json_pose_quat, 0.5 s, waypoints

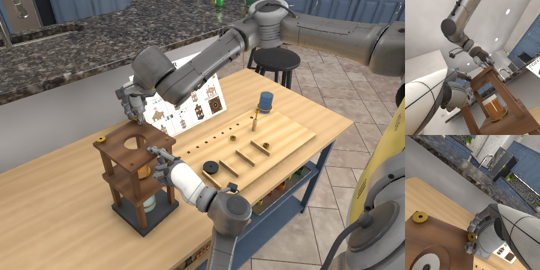R 715 9 321, 0 -1 -100, 95 -32 0, 24, tips 15 31 134, 26 71 135, 6 71 134, -11 44 66. L 569 90 251, 87 6 -49, -49 -4 -87, 0, tips 27 -85 102, 32 -119 131, 5 -44 70, -11 -40 63. Base. Camera 186 463 836, 42 -64 -65, -83 -56 2
{"right": {"position": [0.715, 0.009, 0.321], "rotation": [0.002, 0.812, 0.583, -0.004], "gripper": 0.024, "thumb": [0.015, 0.031, 0.134], "index": [0.026, 0.071, 0.135], "middle": [0.006, 0.071, 0.134], "ring": [-0.011, 0.044, 0.066]}, "left": {"position": [0.569, 0.090, 0.251], "rotation": [0.367, -0.632, 0.587, -0.348], "gripper": 0.000, "thumb": [0.027, -0.085, 0.102], "index": [0.032, -0.119, 0.131], "middle": [0.005, -0.044, 0.070], "ring": [-0.011, -0.040, 0.063]}, "base": [0.000, 0.000, 0.000]}

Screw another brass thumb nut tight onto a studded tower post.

{"right": {"position": [0.718, 0.008, 0.322], "rotation": [-0.004, 0.402, 0.916, -0.002], "gripper": 0.020, "thumb": [0.016, 0.034, 0.134], "index": [0.026, 0.069, 0.135], "middle": [0.007, 0.070, 0.135], "ring": [-0.011, 0.044, 0.071]}, "left": {"position": [0.570, 0.090, 0.246], "rotation": [0.365, -0.634, 0.592, -0.339], "thumb": [0.028, -0.085, 0.102], "index": [0.029, -0.099, 0.136], "middle": [0.006, -0.043, 0.069], "ring": [-0.011, -0.040, 0.064]}}
